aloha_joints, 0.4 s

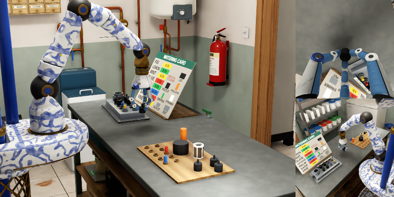R joints 0 22 3 110 -1 49 -106, 484 19 104, 0 0 -100, -34 94 0, 22, tips 0 -19 146, 19 11 146, -14 9 146. Torso joints 540. Base. Camera -233 -1672 620, 39 89 -25, 91 -41 -2
[-0.006, 0.375, 0.046, 1.911, -0.024, 0.860, -1.858, 0.16, 0.000, -0.019, 0.146, 0.019, 0.011, 0.146, -0.014, 0.009, 0.146, 0.540, 0.000, 0.000, 0.000]

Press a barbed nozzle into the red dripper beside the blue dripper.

[-0.213, 0.474, 0.109, 1.742, -0.049, 0.928, -1.596, 0.05, 0.000, -0.004, 0.138, -0.002, -0.001, 0.134, 0.004, -0.003, 0.135, 0.540, 0.000, 0.000, 0.000]
